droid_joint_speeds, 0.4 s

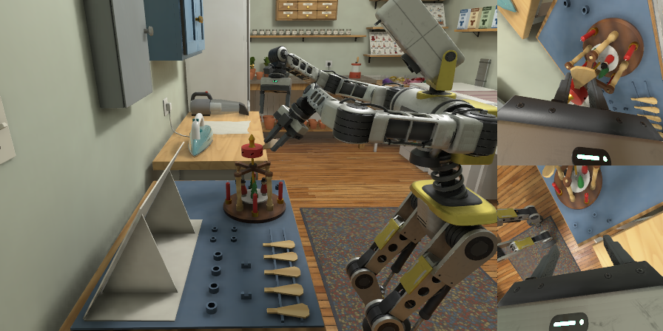R joints 96 54 -69 83 -75 101 -41, 492 -274 298, 9 33 -94, 97 -26 0, 83. L joints 95 4 -87 90 -123 86 -49, 514 -80 228, 63 -8 -77, -52 70 -50, 30. Torso joints 369. Base. Camera 601 1005 562, -1 -94 -35, -100 1 0

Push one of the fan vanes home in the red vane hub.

[0.00, 0.00, 0.00, 0.00, 0.00, 0.00, 0.00, 0.25, 0.00, 0.02, 0.00, -0.04, 0.01, -0.03, -0.05, 1.00, 0.000, 0.000, 0.000, 0.000]
